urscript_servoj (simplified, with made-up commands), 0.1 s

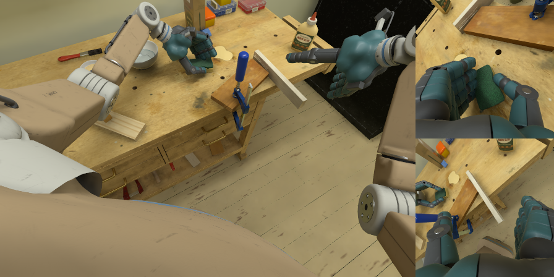R joints 38 11 94 38 -94 103, 657 -92 168, 42 49 -77, 26 -87 -41, 156, tips 0 -96 181, 43 93 184, 14 93 184, -14 93 184, -43 93 184. L joints 36 33 56 70 -76 -7, 692 317 43, 39 -58 -72, -92 -18 -36, 39, tips 0 35 180, 43 -30 184, 14 -30 184, -14 -30 184, -43 -30 184. Torso joints 565. Camera 84 29 586, 45 20 -87, 40 -92 0
right: servoj([0.6594, 0.1921, 1.6472, 0.6569, -1.6471, 1.8055])
right: rq_move(0)
right: set_thumb([0.000, -0.096, 0.181])
right: set_index([0.043, 0.093, 0.184])
right: set_middle([0.014, 0.093, 0.184])
right: set_ring([-0.014, 0.093, 0.184])
right: set_little([-0.043, 0.093, 0.184])
left: servoj([0.6295, 0.5828, 0.9859, 1.2245, -1.3206, -0.1290])
left: rq_move(192)
left: set_thumb([0.000, 0.035, 0.180])
left: set_index([0.043, -0.030, 0.184])
left: set_middle([0.014, -0.030, 0.184])
left: set_ring([-0.014, -0.030, 0.184])
left: set_little([-0.043, -0.030, 0.184])
set_torso([0.565])

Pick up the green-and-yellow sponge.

left: servoj([0.6326, 0.5816, 0.9803, 1.2210, -1.3276, -0.1620])
left: rq_move(228)
left: set_thumb([0.000, 0.015, 0.174])
left: set_index([0.043, -0.022, 0.182])
left: set_middle([0.014, -0.022, 0.182])
left: set_ring([-0.014, -0.022, 0.182])
left: set_little([-0.043, -0.022, 0.182])
